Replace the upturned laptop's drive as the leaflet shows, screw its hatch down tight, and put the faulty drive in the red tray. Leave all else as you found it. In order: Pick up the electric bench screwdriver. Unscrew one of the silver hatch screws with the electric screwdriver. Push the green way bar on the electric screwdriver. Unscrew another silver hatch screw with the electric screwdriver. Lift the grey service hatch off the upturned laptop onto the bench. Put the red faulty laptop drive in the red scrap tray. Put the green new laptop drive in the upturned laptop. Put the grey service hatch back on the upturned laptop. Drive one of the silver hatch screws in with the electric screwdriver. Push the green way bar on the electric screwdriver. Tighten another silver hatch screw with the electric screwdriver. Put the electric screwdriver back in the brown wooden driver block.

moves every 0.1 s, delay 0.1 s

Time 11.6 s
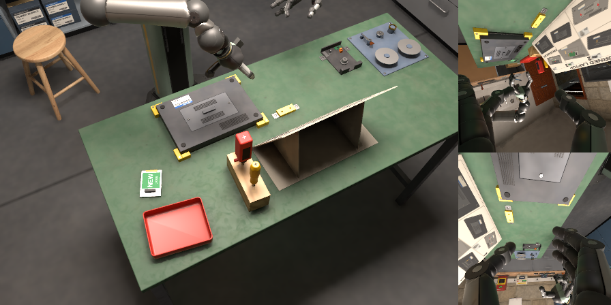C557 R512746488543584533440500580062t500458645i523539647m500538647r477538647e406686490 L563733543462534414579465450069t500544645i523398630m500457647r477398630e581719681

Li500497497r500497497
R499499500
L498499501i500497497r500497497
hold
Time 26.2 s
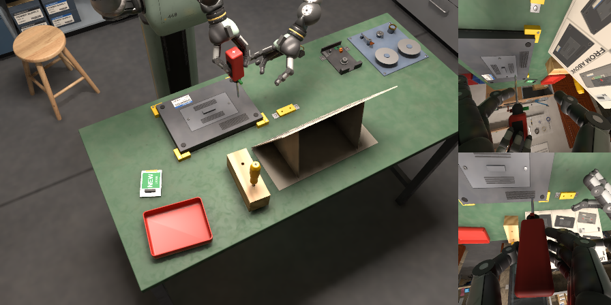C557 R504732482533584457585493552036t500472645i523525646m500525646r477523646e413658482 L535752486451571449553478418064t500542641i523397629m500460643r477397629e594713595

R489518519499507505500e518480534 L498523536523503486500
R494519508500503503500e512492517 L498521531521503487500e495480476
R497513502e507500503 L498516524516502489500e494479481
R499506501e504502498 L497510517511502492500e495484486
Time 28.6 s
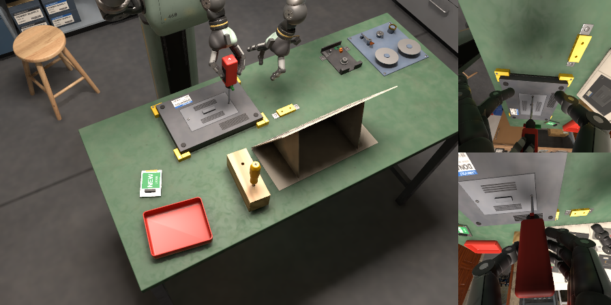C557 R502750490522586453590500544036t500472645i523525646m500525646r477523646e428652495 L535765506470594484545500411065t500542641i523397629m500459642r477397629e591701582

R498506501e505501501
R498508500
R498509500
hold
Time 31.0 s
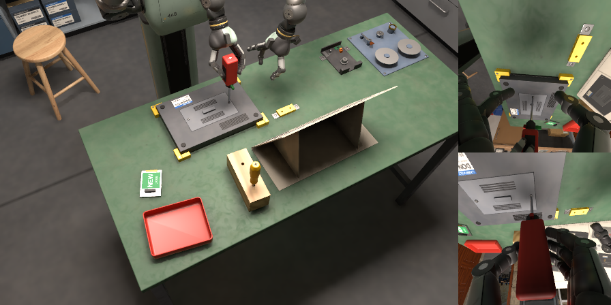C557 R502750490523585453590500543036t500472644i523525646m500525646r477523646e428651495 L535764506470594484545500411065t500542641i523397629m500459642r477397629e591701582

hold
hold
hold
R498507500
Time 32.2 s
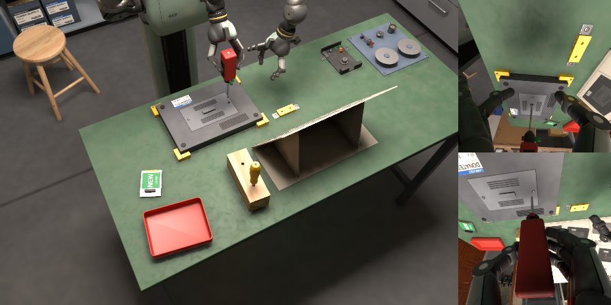C557 R500742489520586453592500540036t500472644i523525646m500525646r477523646e424649497 L536764506470594484545500411065t500542641i523397629m500459642r477397629e591701582

R460488480500524500500e482486517
R454491477499528500500e484490513
R454492477500529500500e485491513
R455493477500529500500e486493510
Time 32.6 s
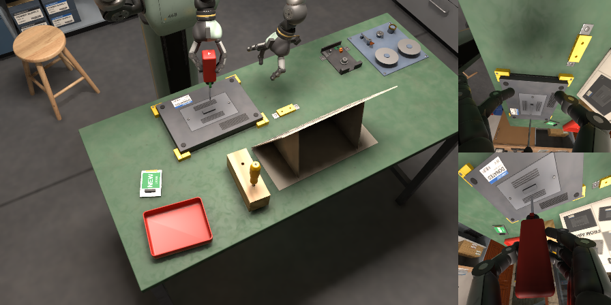C557 R482737480502586448600501505036t500472644i523525646m500525646r477523646e415644502 L535764506470594484545500411065t500542641i523397629m500459642r477397629e591701582

R457495478500526500500e489497501
R467506484500520500500e496503492
R478517489499513500500e505507488
R490520495499506500500e509508489
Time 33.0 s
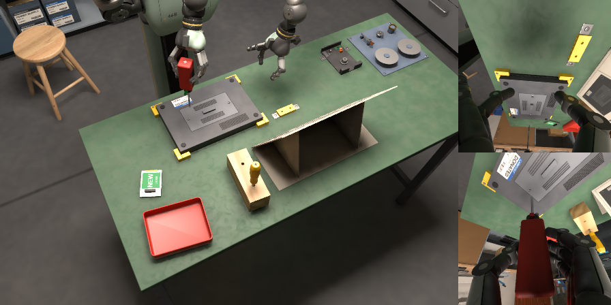C557 R466738472484586451596501470036t500472644i523525646m500525646r477523646e410642503 L535764506470594484545500411065t500542641i523397629m500459642r477397629e591701582

R497516500500502500500e509506492
R499509502
R499503501
R498501501
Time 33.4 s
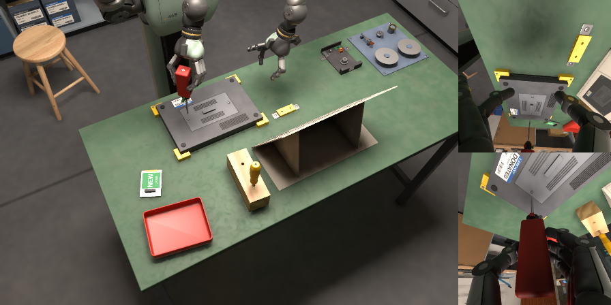C557 R465744471482586452594501467036t500472644i523525646m500525646r477523646e413645500 L536765506470594484545500411065t500542641i523397629m500459642r477397629e591701582

R498501501
hold
hold
hold
hold
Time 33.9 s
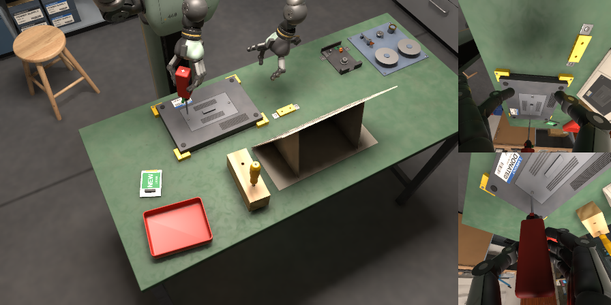C557 R465745471483586452595501467036t500472644i523525646m500525646r477523646e413645499 L535765506470594484545500411065t500542641i523397629m500459642r477397629e591701582

hold
R499504500
R499508500499500500500
R499509500
R499507500
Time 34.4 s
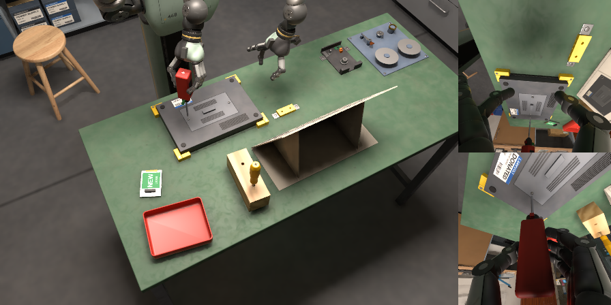C557 R465747471482585451595501467036t500472644i523525646m500525646r477523646e414646498 L535765506470594485545500411065t500542641i523397629m500459642r477397629e591701582

R499505500
R499503501
R498503501
R498503501
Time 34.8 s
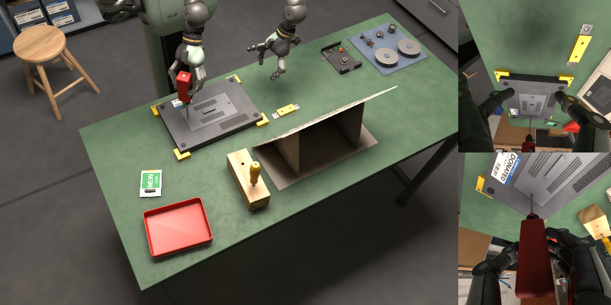C557 R465750471482585451594501467036t500472644i523525646m500525646r477523646e416647497 L535765506470594485545500411065t500542641i523397629m500459642r477397629e591701582

R499504501
R499505501
R498506501
R498508500
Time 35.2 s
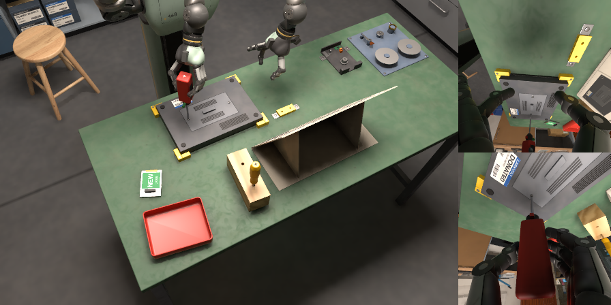C557 R465751471482585450594500467036t500472644i523525646m500525646r477523646e417647496 L535764506470594484545500411065t500542641i523397629m500459642r477397629e591701582

hold
hold
hold
hold
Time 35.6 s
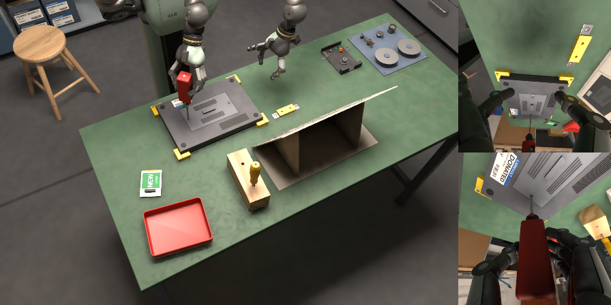C557 R465751471482585450594500467036t500472644i523525646m500525646r477523646e417647496 L535765506470594484545500411065t500542641i523397629m500459642r477397629e591701582

hold
hold
hold
hold
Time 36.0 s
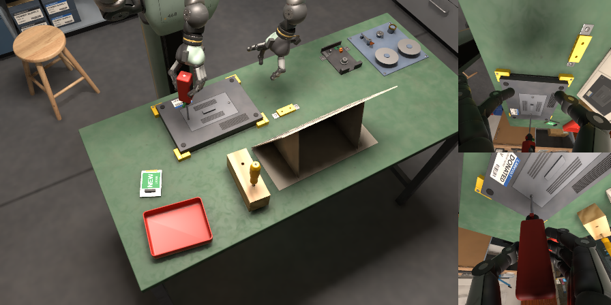C557 R465751471482585450594500467036t500472644i523525646m500525646r477523646e417647496 L535765506470594484545500411065t500542641i523397629m500459642r477397629e591701582

hold
hold
hold
hold
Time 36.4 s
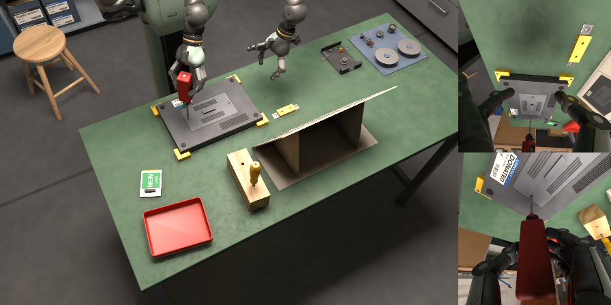C557 R465751471482585450594500467036t500472644i523525646m500525646r477523646e417648496 L535765506470594484545500411065t500542641i523397629m500459642r477397629e591701582

hold
hold
hold
hold
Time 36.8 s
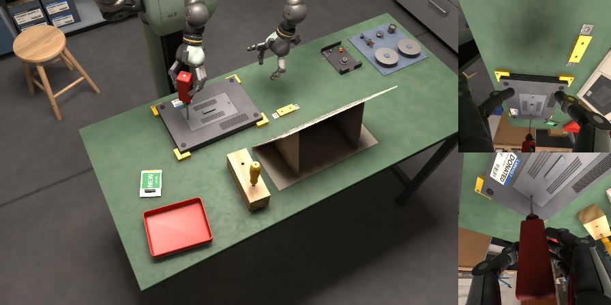C557 R465750471482585450594500467036t500472644i523525646m500525646r477523646e417647496 L535764506470594484545500411065t500542641i523397629m500459642r477397629e591701582

hold
hold
hold
hold
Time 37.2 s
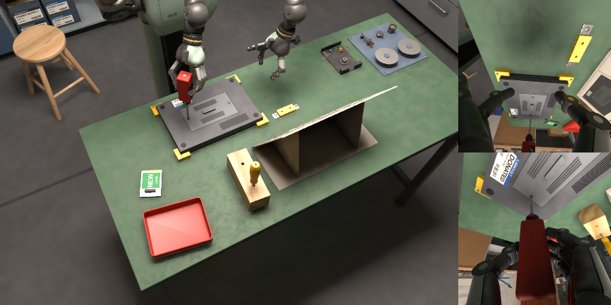C557 R465750471482585450594500467036t500472644i523525646m500525646r477523646e417647496 L535764506470594484545500411065t500542641i523397629m500459642r477397629e591701582

hold
hold
hold
hold
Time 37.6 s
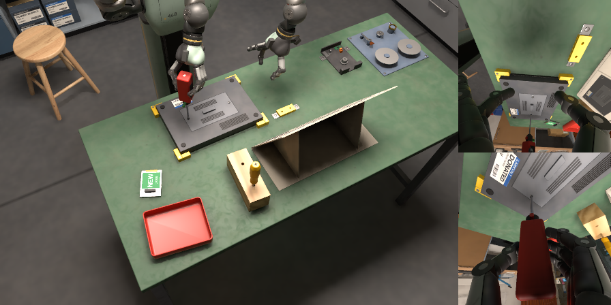C557 R465750471482585450594500467036t500472644i523525646m500525646r477523646e417647496 L535764506470594484545500411065t500542641i523397629m500459642r477397629e591701582

hold
hold
R497506500 L493500496500500499500t500497496m500503496e497493494
R497503500 L485501493501500498500t500493491m500506491e493485485
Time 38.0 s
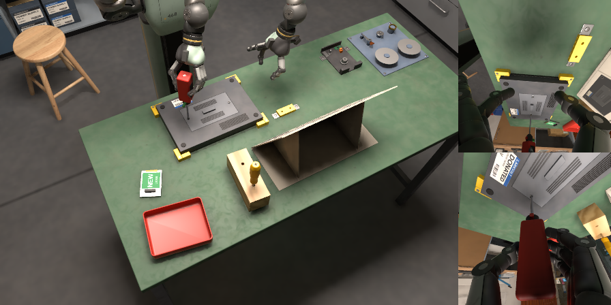C557 R465750471482585450594500467036t500472644i523525646m500525646r477523646e417647496 L535765506470594484546500411065t500542641i523397629m500459642r477397629e591701582

R497499499 L475502488502500496500t500490489m500509489e489478474
R497495499 L468503485503500495500t500490491m500510492e484477463
R498489500 L461504482503500493500m500510496e477480451
R499482500500499499500 L456505480503500493500m500510499e471485444
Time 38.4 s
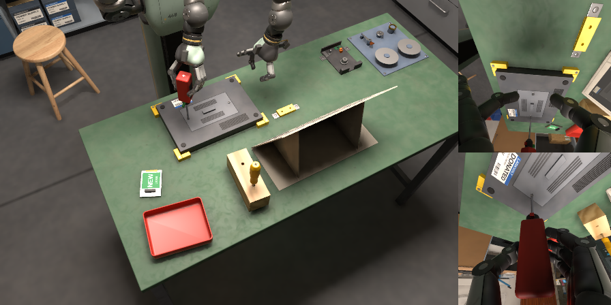C557 R465749470482585451594501467036t500472644i523525646m500525646r477523646e416647497 L524766500476596488546500411043t500532630i523397629m500470631r477397629e586693571

R501475493499495499500 L453505480504500493500t500497500m500506500e464485442
R502473482500489500500 L452506479504500492500t500497501m500505500e454478444
R504481467500481500500e473501494 L453506478504500492500t500496501e449479450
R507490455500474500500e469508484 L453506477503500492500t500495501e446487452
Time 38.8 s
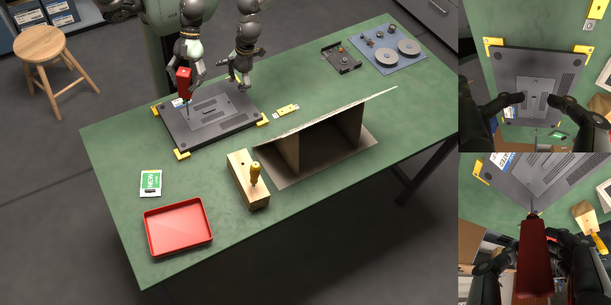C557 R466739464489585449598500479036t500472644i523525646m500525646r477523646e409645499 L505769491488599494546500411031t500528628i523397629m500478631r477397629e570685547

R508496450500472500500 L455507478503500493500t500497500m500502499e445493457
R510496448500471500500e465526467 L457510480504500493500t500494498i500503503m500507496r500503503e441490465
R511495449500470500500e464535461 L468517486503499495500t500498500i500501500m500501500r500501500e452496474
R510496452500471500500e469535467 L480523492501500497500t500499499m500503499
